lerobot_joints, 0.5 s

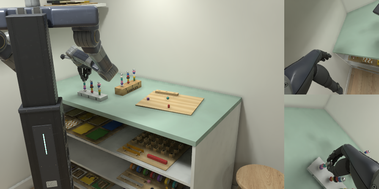R joints 23 42 -63 81 3 -87 68, 575 -153 119, 0 0 -100, 86 -51 0, 4, tips 15 37 124, 24 58 127, 6 54 125, -10 43 56, -22 42 51. L joints -44 41 52 112 -24 -98 -24, 495 183 246, 0 0 -100, -100 0 0, 96, tips 15 12 123, 21 -106 124, 4 -106 125, -13 -107 122, -28 -104 102. Torso joints 661. Base. Camera -1255 -245 683, 92 -15 -36, -17 -98 -2
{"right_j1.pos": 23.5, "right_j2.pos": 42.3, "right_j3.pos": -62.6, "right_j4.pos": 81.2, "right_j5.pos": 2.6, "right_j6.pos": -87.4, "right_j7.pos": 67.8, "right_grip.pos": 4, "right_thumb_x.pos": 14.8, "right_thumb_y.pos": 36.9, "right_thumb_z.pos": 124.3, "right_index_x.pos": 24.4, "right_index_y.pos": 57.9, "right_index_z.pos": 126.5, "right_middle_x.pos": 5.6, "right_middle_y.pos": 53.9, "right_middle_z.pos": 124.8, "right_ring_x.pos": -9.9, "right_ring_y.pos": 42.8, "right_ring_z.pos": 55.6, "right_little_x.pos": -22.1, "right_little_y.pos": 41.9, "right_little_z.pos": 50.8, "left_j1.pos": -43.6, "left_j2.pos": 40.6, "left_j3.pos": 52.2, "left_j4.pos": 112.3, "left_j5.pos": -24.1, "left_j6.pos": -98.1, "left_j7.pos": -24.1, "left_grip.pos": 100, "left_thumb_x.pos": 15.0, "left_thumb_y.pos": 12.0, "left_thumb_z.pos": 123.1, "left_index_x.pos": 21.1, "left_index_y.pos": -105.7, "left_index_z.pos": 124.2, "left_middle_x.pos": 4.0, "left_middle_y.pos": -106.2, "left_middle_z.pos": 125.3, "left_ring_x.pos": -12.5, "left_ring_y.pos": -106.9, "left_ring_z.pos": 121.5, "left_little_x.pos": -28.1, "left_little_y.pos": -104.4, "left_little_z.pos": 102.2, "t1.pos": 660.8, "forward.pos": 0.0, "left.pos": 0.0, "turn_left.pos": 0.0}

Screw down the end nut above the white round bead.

{"right_j1.pos": 23.3, "right_j2.pos": 42.5, "right_j3.pos": -62.3, "right_j4.pos": 81.5, "right_j5.pos": 2.9, "right_j6.pos": -88.1, "right_j7.pos": 67.6, "right_grip.pos": 0, "right_thumb_x.pos": 16.8, "right_thumb_y.pos": 48.9, "right_thumb_z.pos": 120.3, "right_index_x.pos": 21.4, "right_index_y.pos": 46.0, "right_index_z.pos": 122.6, "right_middle_x.pos": 5.6, "right_middle_y.pos": 52.1, "right_middle_z.pos": 124.0, "right_ring_x.pos": -9.9, "right_ring_y.pos": 42.9, "right_ring_z.pos": 55.3, "right_little_x.pos": -21.4, "right_little_y.pos": 41.1, "right_little_z.pos": 50.7, "left_j1.pos": -43.6, "left_j2.pos": 40.6, "left_j3.pos": 52.2, "left_j4.pos": 112.4, "left_j5.pos": -24.1, "left_j6.pos": -98.2, "left_j7.pos": -24.1, "left_grip.pos": 100, "left_thumb_x.pos": 15.0, "left_thumb_y.pos": 12.0, "left_thumb_z.pos": 123.1, "left_index_x.pos": 21.1, "left_index_y.pos": -105.7, "left_index_z.pos": 124.2, "left_middle_x.pos": 4.0, "left_middle_y.pos": -106.2, "left_middle_z.pos": 125.3, "left_ring_x.pos": -12.5, "left_ring_y.pos": -106.9, "left_ring_z.pos": 121.5, "left_little_x.pos": -28.1, "left_little_y.pos": -104.4, "left_little_z.pos": 102.2, "t1.pos": 660.8, "forward.pos": 0.0, "left.pos": 0.0, "turn_left.pos": 0.0}
